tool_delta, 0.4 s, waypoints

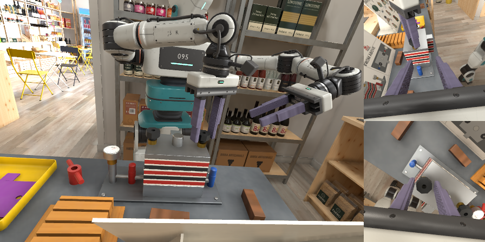R 87 223 441, 0 100 0, -84 0 -54, 48. L 250 171 496, -86 50 -8, -9 0 100, 56. Base. Camera 1265, 5 39 92, 99 -12 0

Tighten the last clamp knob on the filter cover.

R500500499500500495452 L500500500 B500500501
